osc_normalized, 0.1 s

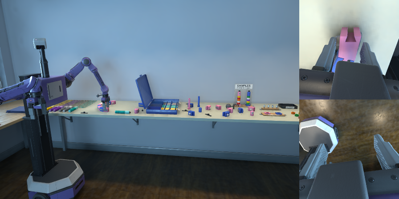R 350 -482 250, 0 0 -100, 0 -100 0, 94. L 406 425 44, 0 0 -100, -19 -98 0, 49. Base. Camera 1338 -1580 641, -21 95 -23, 98 21 -3

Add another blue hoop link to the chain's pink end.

[0.000, 0.000, 0.000, 0.000, 0.000, 0.000, -1.00, 0.001, 0.002, 0.009, 0.000, 0.000, 0.000, -0.05, 0.000, 0.000, 0.000]
